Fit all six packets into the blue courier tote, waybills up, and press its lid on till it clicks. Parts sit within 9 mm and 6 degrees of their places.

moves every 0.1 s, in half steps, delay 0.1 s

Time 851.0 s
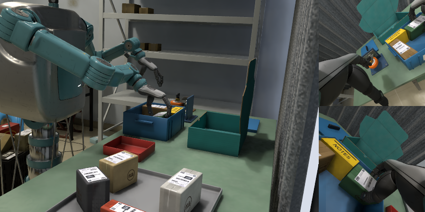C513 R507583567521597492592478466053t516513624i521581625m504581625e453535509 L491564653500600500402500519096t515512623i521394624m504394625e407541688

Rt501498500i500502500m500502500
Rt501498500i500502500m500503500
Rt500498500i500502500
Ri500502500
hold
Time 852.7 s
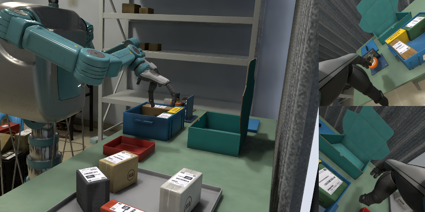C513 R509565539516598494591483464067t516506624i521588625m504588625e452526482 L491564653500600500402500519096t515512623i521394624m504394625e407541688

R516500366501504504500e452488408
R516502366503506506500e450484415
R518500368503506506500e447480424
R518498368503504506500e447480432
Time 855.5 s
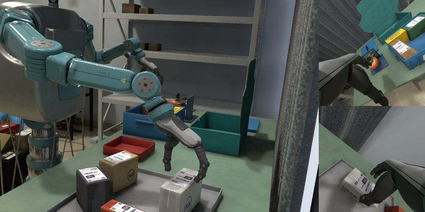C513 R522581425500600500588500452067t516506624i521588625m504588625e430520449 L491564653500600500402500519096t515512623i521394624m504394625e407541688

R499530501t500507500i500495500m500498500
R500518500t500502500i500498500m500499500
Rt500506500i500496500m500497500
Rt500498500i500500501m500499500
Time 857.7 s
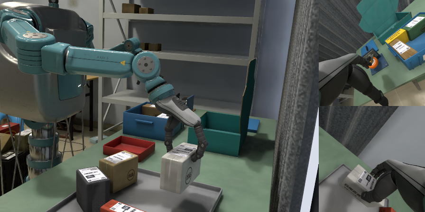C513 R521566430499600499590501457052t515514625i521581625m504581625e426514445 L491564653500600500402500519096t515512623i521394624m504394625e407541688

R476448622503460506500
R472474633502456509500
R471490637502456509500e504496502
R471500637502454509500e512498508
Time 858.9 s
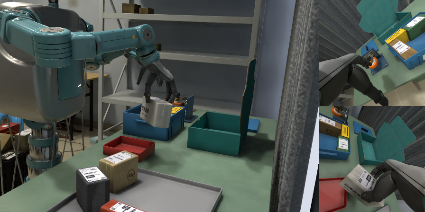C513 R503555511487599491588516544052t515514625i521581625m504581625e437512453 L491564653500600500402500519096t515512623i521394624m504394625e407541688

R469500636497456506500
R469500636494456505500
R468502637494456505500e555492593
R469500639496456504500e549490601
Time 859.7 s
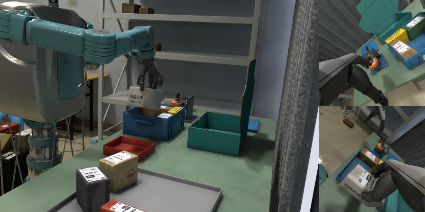C513 R491555566491597476544526586052t515514625i521581625m504581625e458511491 L491564653500600500402500519096t515512623i521394624m504394625e407541688

R493510528500490500500
R498508510
hold
hold
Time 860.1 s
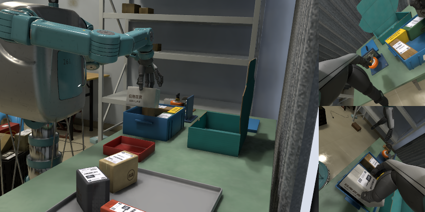C513 R489557575493596474535527590052t515514625i521581625m504581625e460511498 L491564653500600500402500519096t515512623i521394624m504394625e407541688

hold
hold
hold
R500508500
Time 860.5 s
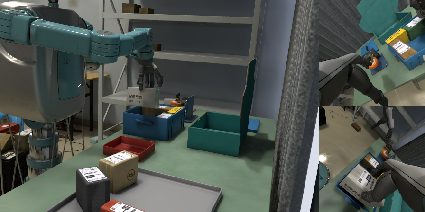C513 R489557575493596474535526590052t515514625i521581625m504581625e460511498 L491564653500600500402500519096t515512623i521394624m504394625e407541688

R500518500
R500520500
R500514500499500499500
R496508501t502514498i499491499
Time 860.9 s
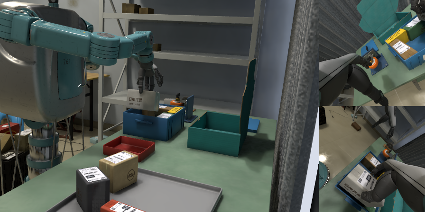C513 R489560575494596474535527590052t515514625i521581625m504581625e459513498 L491564653500600500402500519096t515512623i521394624m504394625e407541688

R494506503
R494512503
R497518500
R503526497501500504500
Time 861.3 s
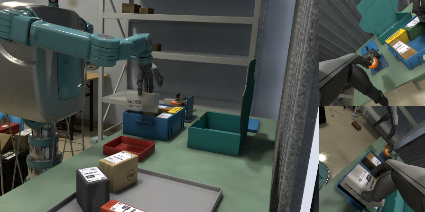C513 R488563575494596474535527590052t516514625i521581625m504581625e459514498 L491564653500600500402500519096t515512623i521394624m504394625e407541688

R509528498504500507500
R507518499503500506500
hold
R500498500
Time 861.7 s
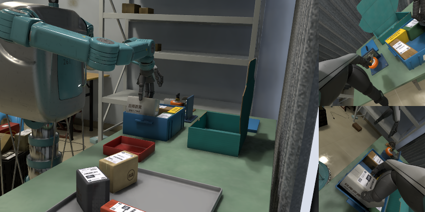C513 R489568575491596475534527590052t516514625i521581625m504581625e458518499 L491564653500600500402500519096t515512623i521394624m504394625e407541688

Rt500513498m501495499
hold
R500506500
R499520499
R499538499
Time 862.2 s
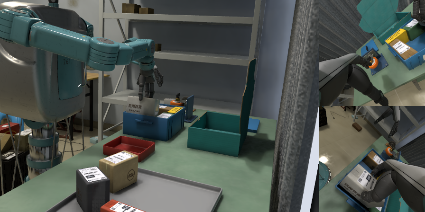C513 R489568575491596475534527590052t516514624i521581625m504581625e458518499 L491564653500600500402500519096t515512623i521394624m504394625e407541688

R499552499501500501500
R499556499501498501500
R499552499500498503500e494520503
R499540499
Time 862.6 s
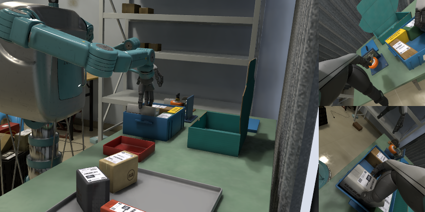C513 R489578574490596475534527590052t516514624i521581625m504581625e457523499 L491564653500600500402500519096t515512623i521394624m504394625e407541688

R500528500
R497518500t500507500i500495500m500498500
Rt499500500i500499500m500499500
Rt500499500i500501500m500501500
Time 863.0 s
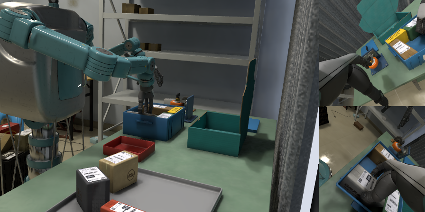C513 R489585574489596475533527590052t515514624i521581625m504581625e456526499 L491564653500600500402500519096t515512623i521394624m504394625e407541688

R500502500t500499500i500502500m500502500
Rt501499500i500503500m500503500
Rt501498500i500503500m500503500
Ri500501500m500501500
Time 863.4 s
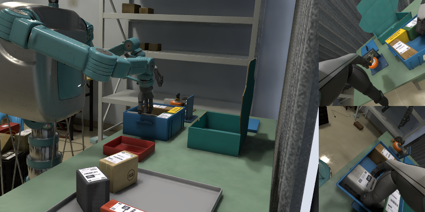C513 R489585574489596475533527590057t515511625i521583625m504583625e456526499 L491564653500600500402500519096t515512623i521394624m504394625e407541688

hold
hold
hold
R501486504
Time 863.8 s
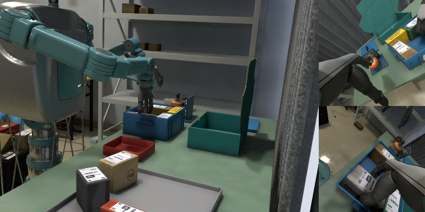C513 R489585574489596475533527590060t516509624i521584625m504584625e456526499 L491564653500600500402500519096t515512623i521394624m504394625e407541688

R503472506
R503456506
R503442506
R501424504
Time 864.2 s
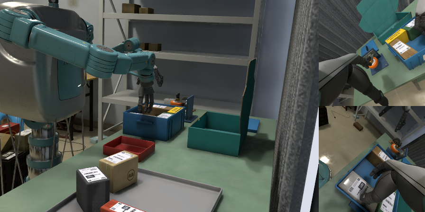C513 R489578575489596475533527590060t516509624i521584625m504584625e457524500 L491564653500600500402500519096t515512623i521394624m504394625e407541688

R501414501t499500500
R499428499
R499454499
R500478500
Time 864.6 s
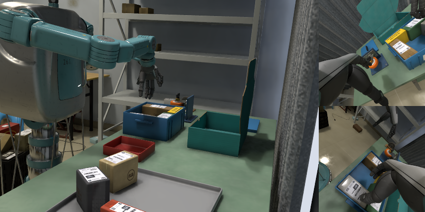C513 R489563575490596475533527590060t515509624i521584625m504584625e459516499 L491564653500600500402500519096t515512623i521394624m504394625e407541688

hold
hold
hold
B499497501
B497490504
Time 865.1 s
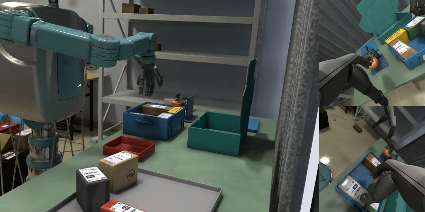C513 R489561575489596475533527590060t515509624i521584625m504584625e459515500 L491564653500600500402500519096t515512623i521394624m504394625e407541688

B494481508
B492470511
B489460515
B487452519
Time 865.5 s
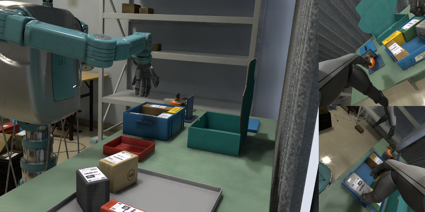C513 R484561569490596475531527591060t515509624i521584625m504584625e457515494 L484564647500600500401500517096t515512623i521394624m504394625e401541682

B485446521
B483442523
B483438525
B483436526
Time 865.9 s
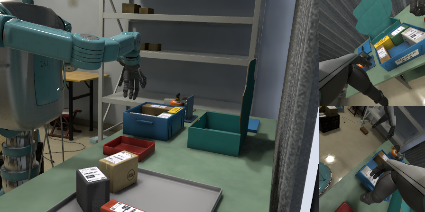C513 R473561553492596474524527593060t515509624i521584625m504584625e451515478 L467564631500600500401500510096t515512623i521394624m504394625e383541661

B483436525
B483438524
B484442523
B485447521
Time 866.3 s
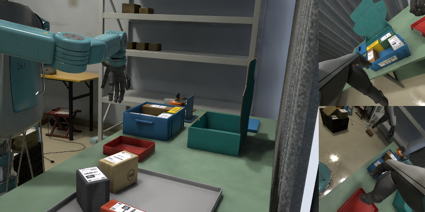C513 R461561534494596474517527595060t515509624i521584625m504584625e445515457 L450564611500600500400500503096t515512623i521394624m504394625e363541635

R501500501 B487454518
B489462515
B491470512
B494480508
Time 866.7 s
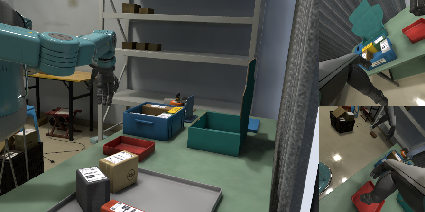C513 R454561520495596473512527596060t515509624i521584625m504584625e442515441 L439564596500600500400500497096t515512623i521394624m504394625e350541614

B498491504
hold
hold
hold
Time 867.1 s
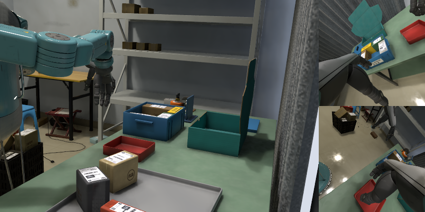C513 R453561518495596473511527596060t515509624i521584625m504584625e442515437 L437564594500600500400500496096t515512623i521394624m504394625e347541609

hold
hold
hold
hold
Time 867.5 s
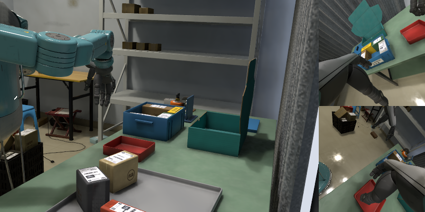C513 R453561518495596473511527596060t515509624i521584625m504584625e442515438 L437564594500600500400500496096t515512623i521394624m504394625e347541609

hold
R504500483500502500500t500504500i500497500m500497500
R512500462503504500500i500498500m500499500
R522502429504506499500t500502500m500498500
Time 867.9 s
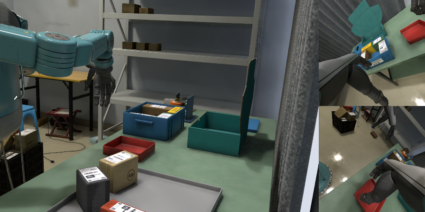C513 R454561516495596473512527596057t515510624i521583625m504583625e442515436 L437564594500600500400500496096t515512623i521394624m504394625e347541609

R530504400507508499500t500502500i500498500
R537504380507510499500t500507500i500495500m500497500
R540504372507512499500t500502500i500499500m500499500
R539502370507512499500t500499500e469500380
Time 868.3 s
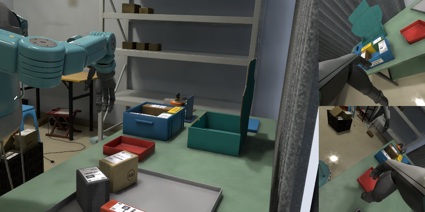C513 R460562495495598479518522596050t515515625i521579626m504581625e441517417 L437564594500600500400500496096t515512623i521394624m504394625e347541609

R537504369507510499500
R540502369506510497500
R540504369506512497500
R540504369506512497500
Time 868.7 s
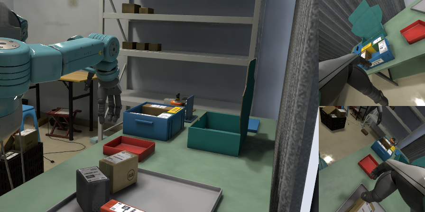C513 R468562467495599485526516595052t515513625i521581625m504581625e433518392 L437564594500600500400500496096t515512623i521394624m504394625e347541609

R539504370507512499500
R539504370506512497500
R539504370506512497500e450488445
R539504370506510497500e457486455
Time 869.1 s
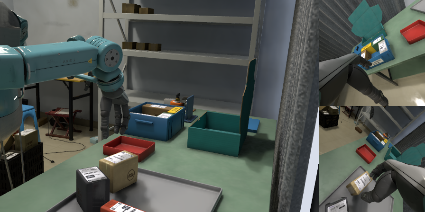C513 R477563440496599490535511593053t515513624i521581625m504581625e421518376 L437564594500600500400500496096t515512623i521394624m504394625e347541609

R540504369506510497500
R540504369507512496500
R539504370507512496500
R537506372504512496500
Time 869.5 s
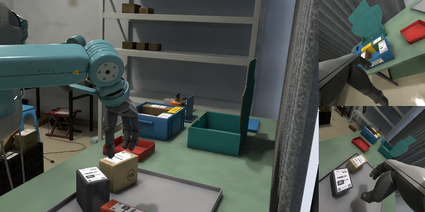C513 R485564413497600496543504590053t515513624i521581625m504581625e413516368 L437564594500600500400500496096t515512623i521394624m504394625e347541609

R537514377504510496500
R530538405504508496500
R519560437503506497500
R510560469
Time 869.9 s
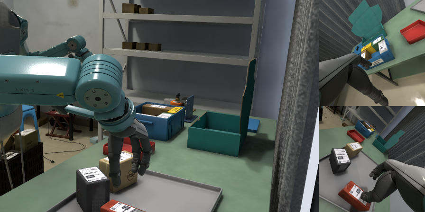C513 R492569390500600501549499587053t515513624i521581625m504581625e412517368 L437564594500600500400500496096t515512623i521394624m504394625e347541609

R505548490
R500526500
hold
hold
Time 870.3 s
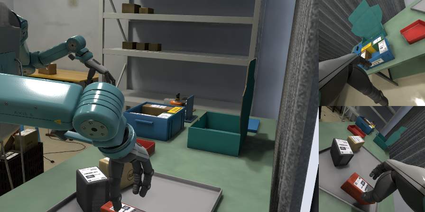C513 R493578388500600501549499587053t515513624i521581625m504581625e414521371 L437564594500600500400500496096t515512623i521394624m504394625e347541609

hold
R503508500
R504518499e507500505
R504530499497500500500
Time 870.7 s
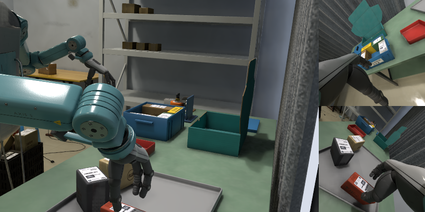C513 R493579388500600500549500587053t515513624i521581625m504581625e414521371 L437564594500600500400500496096t515512623i521394624m504394625e347541609

R503534500t500503500i500497500m500497500
R501532501i500498500m500499500
R500524500t500508499i500495499m500497499
R500512500t500502500i500499500m500499500
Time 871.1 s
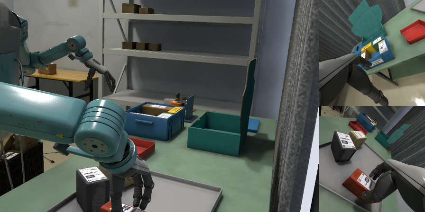C513 R493585388500600499549501587049t515515625i521579625m504579625e415523373 L437564594500600500400500496096t515512623i521394624m504394625e347541609

Rt500499500m500499500
hold
Rt500502500i500497500m500497500
Rt500505500i500495500m500492500
Ri501495500m500495500
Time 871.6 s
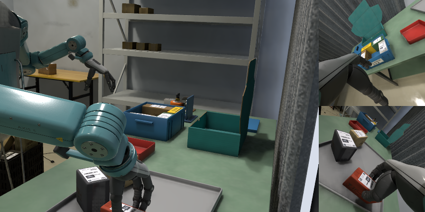C513 R493586388500600499549501587044t515517624i521576625m504577625e416524373 L437564594500600500400500496096t515512623i521394624m504394625e347541609

Rt500499500i501495500m500495500
Rt500502500i500499500m500499500
Rt500508499i500496499m500498499
Rt501514498i499494499m500497499
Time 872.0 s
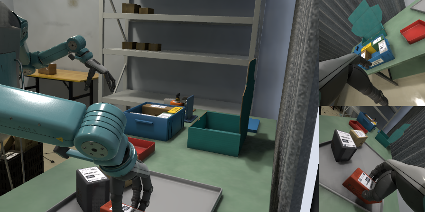C513 R493586388500600499549501587039t515518625i521573625m504573625e416524373 L437564594500600500400500496096t515512623i521394624m504394625e347541609

Rt501515497i500493498
Ri500492498m500494498
Ri500491498
R500500500m500494499
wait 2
R500486500
R500466500
